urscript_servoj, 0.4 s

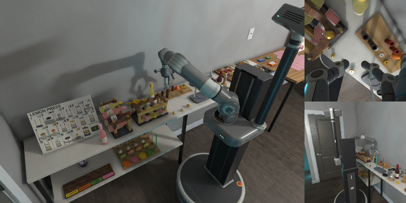R joints 43 53 -63 89 17 87 -4, 109 -569 990, -8 11 -99, -71 -70 -2, 30, tips 0 -28 176, 30 116 165, 0 26 178, -30 116 164. Torso joints 777. Base. Camera 911 565 1906, -39 -68 -62, -86 50 -1
servoj([0.7557, 0.9312, -1.1050, 1.5572, 0.3024, 1.5142, -0.0619])
rq_move(204)
set_thumb([0.000, -0.028, 0.176])
set_index([0.030, 0.116, 0.165])
set_middle([0.000, 0.026, 0.178])
set_ring([-0.030, 0.116, 0.164])
set_torso([0.777])
set_base([0.000, 0.000, 0.0000])

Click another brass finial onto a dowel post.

servoj([0.9198, 0.9545, -1.0967, 1.6044, 0.3968, 1.4176, -0.1270])
rq_move(201)
set_thumb([0.000, -0.029, 0.176])
set_index([0.030, 0.125, 0.157])
set_middle([0.000, 0.027, 0.178])
set_ring([-0.030, 0.124, 0.158])
